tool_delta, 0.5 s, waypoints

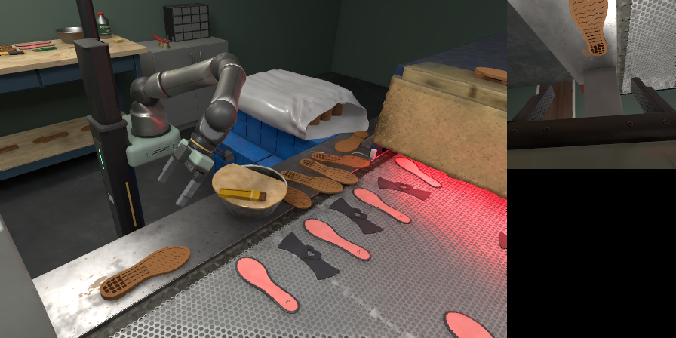R -192 502 694, -55 75 -37, 56 0 -83, 110. Base. Camera 733, 1 53 85, 100 -3 0

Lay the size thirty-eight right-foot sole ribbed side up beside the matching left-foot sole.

R501500499500500500500 B616499502
